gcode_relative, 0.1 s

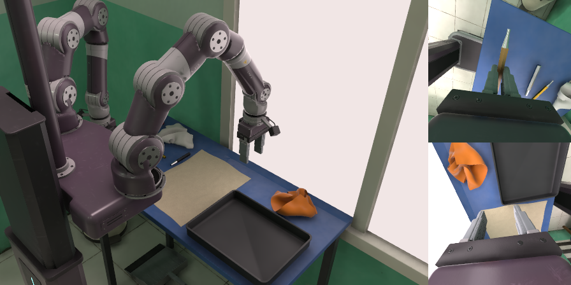R 449 -236 216, -1 0 -100, -100 -1 1, 60. L 243 270 75, 1 1 -100, 99 16 1, 13. Base. Camera -444 -913 1041, 60 56 -58, 69 -72 1

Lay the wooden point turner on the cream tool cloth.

T1 G91 G1 X0.3 Y-0.6 Z-0.3
T2 G91 G1 X11.2 Y-15.9 Z2.0 A0.0 B0.0 C-0.4 S0.0
